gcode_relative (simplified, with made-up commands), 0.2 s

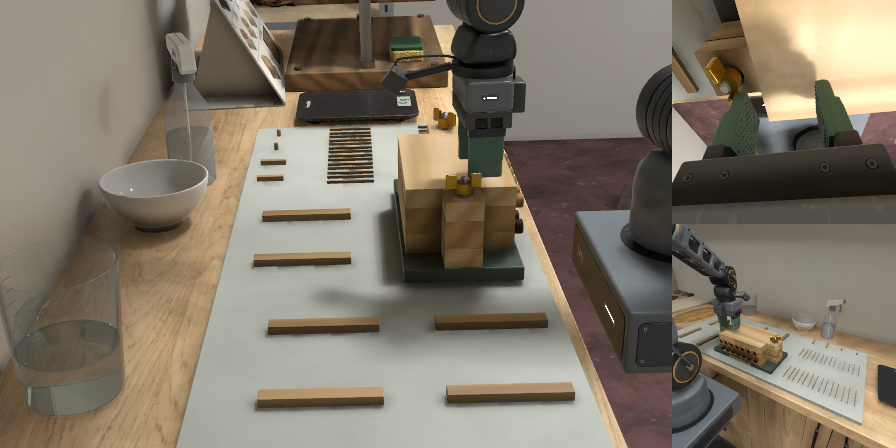R 335 71 148, 1 0 -100, 6 -100 0, 54. Base. Camera 479 1207 557, 2 -92 -40, -100 -1 -3

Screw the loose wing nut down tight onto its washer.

G91 G1 X-0.4 Y14.8 Z-0.8 A0.1 B-0.3 C-0.8 S54.0
